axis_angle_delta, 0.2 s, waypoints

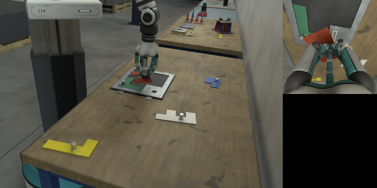R 384 368 96, 2 -1 -100, 99 10 1, 10, tips 0 -12 146, 11 -4 146, 8 10 146, -9 11 146, -13 -4 146. Base. Camera 1300 -20 519, -81 33 -48, 35 94 6

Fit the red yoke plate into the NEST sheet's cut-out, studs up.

position: -5.3 1.8 -0.2; rotation: 0.00 0.04 1.00 15.5; gripper: 2.7; thumb: 0.0 2.7 -2.0; index: -3.5 1.1 -3.2; middle: -2.3 -3.1 -3.4; ring: 2.3 -3.1 -3.3; little: 3.4 1.2 -3.1
